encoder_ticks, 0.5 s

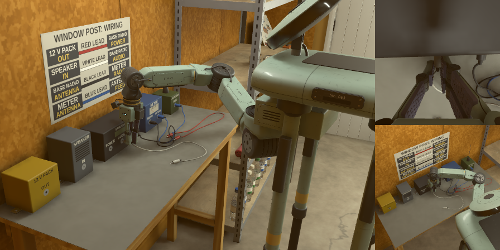R joints 41 109 -82 103 -73 91 57, 711 114 904, 7 1 -100, 12 -99 0, 11. Torso joints 575. Base. Camera -191 1105 1531, 50 -77 -39, -83 -55 3
2514,3291,1115,3216,1219,3082,2692,11,575,0,0,2048

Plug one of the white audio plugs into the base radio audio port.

2501,3288,1107,3188,1212,3082,2676,0,575,0,0,2048
